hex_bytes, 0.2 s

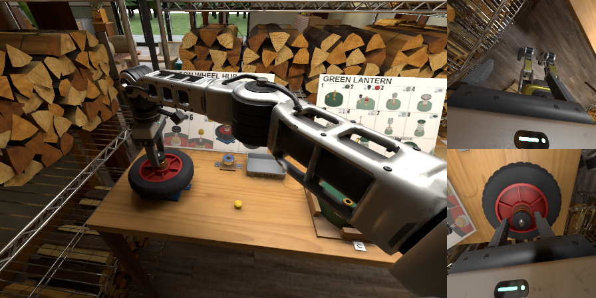R -187 349 432, 0 100 0, -3 0 -100, 52. L -293 163 21, 0 100 0, 91 0 40, 110. Base. Head -24 37. Camera 474, 0 60 80, 100 0 0

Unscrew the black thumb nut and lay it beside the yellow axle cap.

8008008007FD804D4886A800800800800800800000800800800800800
